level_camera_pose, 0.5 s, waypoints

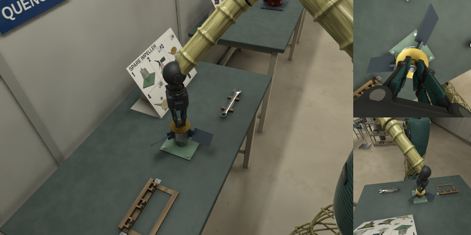R -56 795 807, 0 100 -1, 99 0 16, 16. Camera 949, -6 69 72, 100 8 0
R486699452500600499599500516016

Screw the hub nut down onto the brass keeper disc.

R486699452500600500574500432029
